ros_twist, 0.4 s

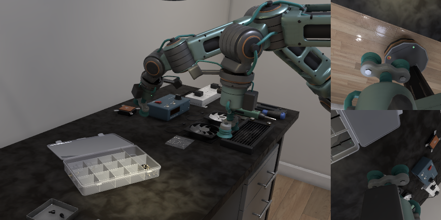R 675 -404 898, 15 -45 -88, 27 -84 47, 40. L 559 22 997, 0 -2 -100, -65 -76 1, 40. Camera 873 689 1297, -23 -91 -34, -97 22 7

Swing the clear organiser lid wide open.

right_twist: {linear: {x: -0.002, y: -0.001, z: -0.001}, angular: {x: 0.00, y: -0.01, z: 0.01}}
right_gripper: {position: 0.040}
left_twist: {linear: {x: 0.000, y: 0.000, z: 0.000}, angular: {x: 0.00, y: 0.00, z: 0.00}}
left_gripper: {position: 0.040}
